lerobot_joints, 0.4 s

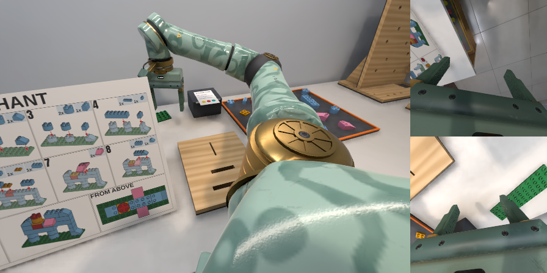R joints 114 87 -77 98 -137 134 -141, 473 -528 104, 0 0 -100, 98 22 0, 82. L joints 151 29 -100 98 163 -116 106, 511 110 236, 1 0 -100, 0 100 0, 110. Torso joints 112. Base. Head -73 39. Camera 207 -82 389, 23 -74 -64, -96 -29 0
{"right_j1.pos": 114.1, "right_j2.pos": 87.2, "right_j3.pos": -76.8, "right_j4.pos": 97.9, "right_j5.pos": -137.4, "right_j6.pos": 133.8, "right_j7.pos": -141.0, "right_grip.pos": 75, "left_j1.pos": 150.8, "left_j2.pos": 28.6, "left_j3.pos": -100.2, "left_j4.pos": 97.9, "left_j5.pos": 163.3, "left_j6.pos": -115.8, "left_j7.pos": 106.3, "left_grip.pos": 100, "t1.pos": 112.1, "forward.pos": 0.0, "left.pos": 0.0, "turn_left.pos": 0.0, "pan.pos": -72.9, "tilt.pos": 39.4}

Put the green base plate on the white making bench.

{"right_j1.pos": 110.3, "right_j2.pos": 76.5, "right_j3.pos": -75.7, "right_j4.pos": 82.5, "right_j5.pos": -139.0, "right_j6.pos": 128.9, "right_j7.pos": -118.3, "right_grip.pos": 75, "left_j1.pos": 150.8, "left_j2.pos": 28.6, "left_j3.pos": -100.2, "left_j4.pos": 97.9, "left_j5.pos": 163.3, "left_j6.pos": -115.8, "left_j7.pos": 106.3, "left_grip.pos": 100, "t1.pos": 112.1, "forward.pos": 0.0, "left.pos": 0.0, "turn_left.pos": 0.0, "pan.pos": -72.9, "tilt.pos": 39.4}
